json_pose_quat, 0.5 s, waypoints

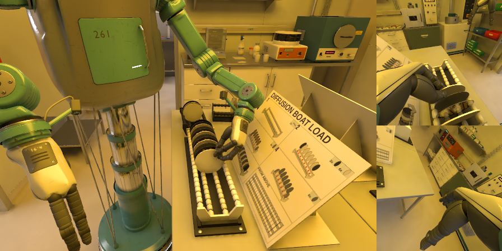R 487 -274 212, 0 0 -100, 100 0 0, 96, tips 15 -12 123, 21 106 124, 4 106 125. L 446 146 113, -38 -45 -80, -85 52 11, 0, tips 15 -37 124, 21 -49 125, 4 -52 124. Base. Camera 787 -267 517, -66 56 -50, 64 77 1
{"right": {"position": [0.487, -0.274, 0.212], "rotation": [0.000, -0.707, -0.707, 0.000], "gripper": 0.096, "thumb": [0.015, -0.012, 0.123], "index": [0.021, 0.106, 0.124], "middle": [0.004, 0.106, 0.125]}, "left": {"position": [0.446, 0.146, 0.113], "rotation": [0.295, 0.480, -0.820, 0.103], "gripper": 0.000, "thumb": [0.015, -0.037, 0.124], "index": [0.021, -0.049, 0.125], "middle": [0.004, -0.052, 0.124]}, "base": [0.000, 0.000, 0.000]}

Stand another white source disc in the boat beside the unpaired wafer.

{"left": {"position": [0.446, 0.146, 0.112], "gripper": 0.004, "thumb": [0.015, -0.034, 0.124], "index": [0.021, -0.054, 0.126], "middle": [0.004, -0.056, 0.124]}}
